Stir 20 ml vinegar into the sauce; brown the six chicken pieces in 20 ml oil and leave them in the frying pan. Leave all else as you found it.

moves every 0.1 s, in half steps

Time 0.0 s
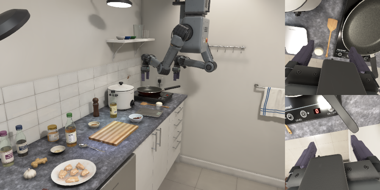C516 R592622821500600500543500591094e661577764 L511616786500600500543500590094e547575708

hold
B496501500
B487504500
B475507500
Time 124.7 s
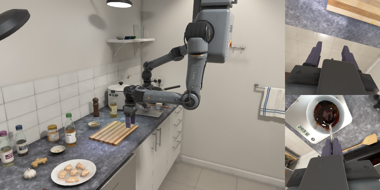C516 R519646729510599510430500571009e574544700 L486642572499600500535500594055e568587536

R543500481
R543500508
R536500530
R512500544
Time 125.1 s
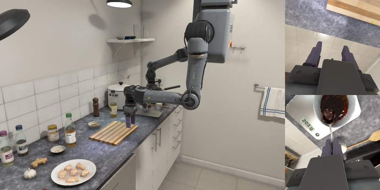C516 R527646729510599510430500571009e586546707 L486642572500600500535500594055e568587536

R484500544
R461498528
R453498506
R459498479
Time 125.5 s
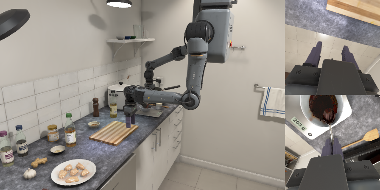C516 R522646736510599509430500571009e573543700 L486642572499600500535500594055e568587536

R474500460
R503502458
R526502462
R544498483
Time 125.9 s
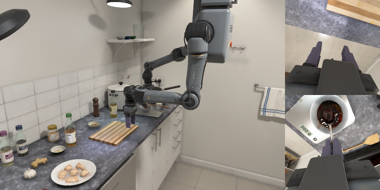C516 R521646727510599510430500571009e578546702 L486642572499600500535500594055e568587536

R547498506
R533500530
R512500544
R483500543
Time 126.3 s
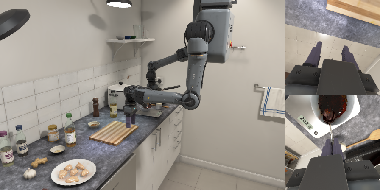C516 R528646731510599510430500571009e585546707 L486642572500600500535500594055e568587536

R463500532
R454498504
R456498480
R476500461
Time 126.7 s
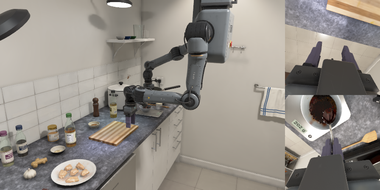C516 R519646734510599510430500571009e571543698 L486642572499600500535500594055e568587536

R501502454
R529502466e556514539
R543500481
R546498508
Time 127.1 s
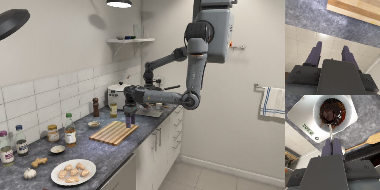C516 R524646727510599510430499571009e581545705 L486642572499600500535500594055e569588536

R536500530
R510500543
R486500545
R461498528
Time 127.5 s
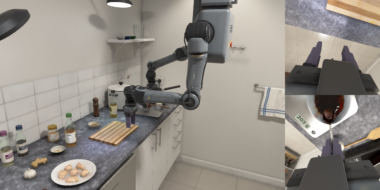C516 R527646735510599509430500571009e581544706 L486642572499600500535500594055e569588536

R453498506
R459500479
R476500461
R501500457
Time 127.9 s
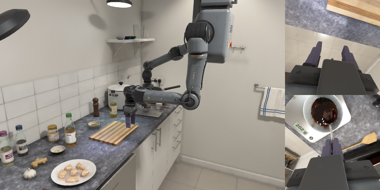C516 R518646731510599510430500571009e571543698 L486642571499600500535500594055e568588536

R526500462
R544500483
R547500506
R533500530
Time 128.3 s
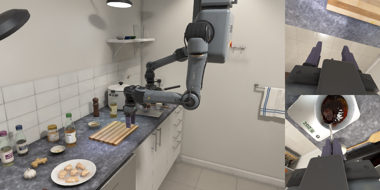C516 R526646727510599510430500571009e584546706 L486642572500600500535500594055e569588536

R512500544
R484500544
R462500531
R454498504
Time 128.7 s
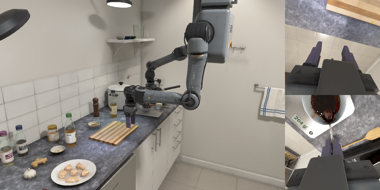C516 R524646736510599509430500571009e577543703 L486642572499600500535500594055e568588536

R456498480
R478500462
R501500454
R529502466
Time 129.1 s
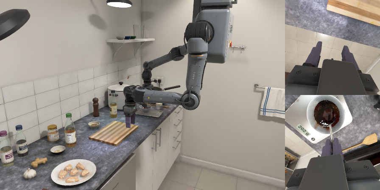C516 R519646729510599510430500571009e574544700 L486642572499600500535500594055e568588536

R543500481
R546500508
R534500529
R504500534
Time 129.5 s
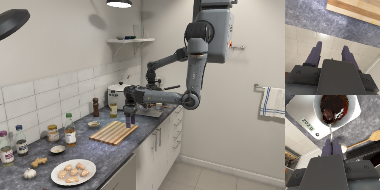C516 R528646730510599510430500571009e585546707 L486642572500600500535500594055e569588536

R480500528
R473498508
R481498489
R493500489
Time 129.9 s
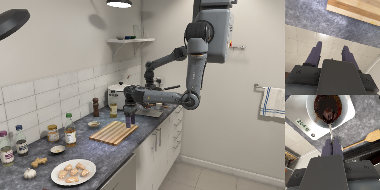C516 R524646732510599510430500571009e579544704 L486642572499600500535500594055e568588536

hold
hold
hold
hold
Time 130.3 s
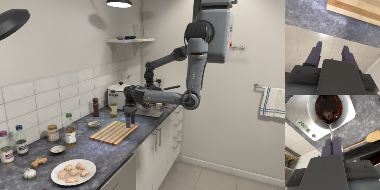C516 R523646731510599510430500571009e579544704 L486642572499600500535500594055e568588536

R500488500499500502500
R502476501
R502470504496500502500
R502470504495500504500
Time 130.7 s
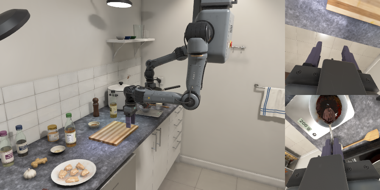C516 R524643731509599509430500571009e582543707 L486642572499600500535500594055e569588536

R504470505494500506500
R508472507491500508500
R510476510483500513500
R514478515479500520500
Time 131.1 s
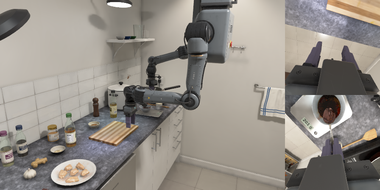C516 R525636733503600503430500571009e589541712 L486642572499600500535500594055e569588536

R516482516478500522500
R514486515480500519500
R508492507489500512500
hold
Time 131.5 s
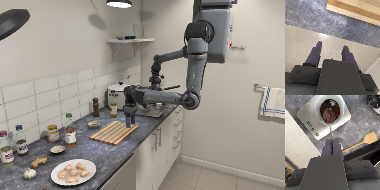C516 R528632736488599488430500571009e599541716 L486642572499600500535500594055e569588536

R500500500
hold
hold
hold
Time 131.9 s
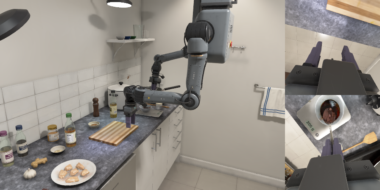C516 R528632736488598488430500571009e600541717 L486642572499600500535500594055e568588536

R494506494507500492500
R490514490512500486500
R486520485517498482500
R487524486521498480500
